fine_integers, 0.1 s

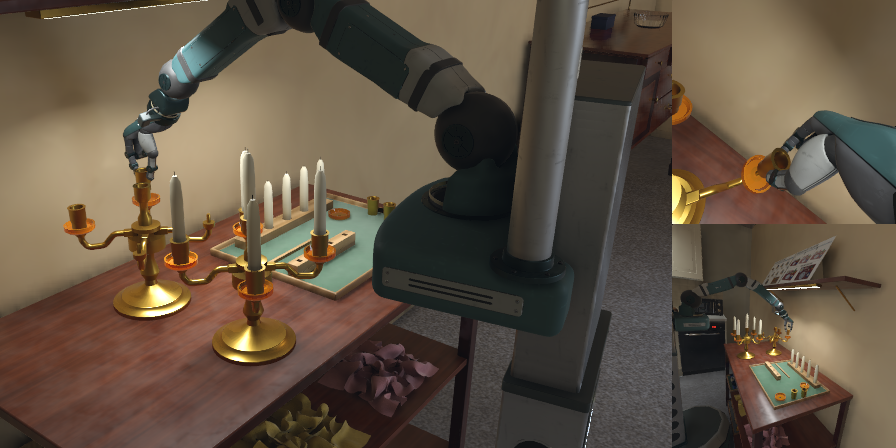R 779 -136 999, 0 0 -100, 98 -21 0, 14, tips 15 28 124, 15 68 126, 6 44 63. Base. Camera -178 981 1503, 38 -83 -40, -90 -43 2
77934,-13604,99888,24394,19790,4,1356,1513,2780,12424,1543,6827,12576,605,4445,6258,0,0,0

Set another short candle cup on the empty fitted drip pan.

77896,-13715,99376,24422,19637,251,37,1624,4073,12129,1710,5462,12245,605,4447,6248,0,0,-1
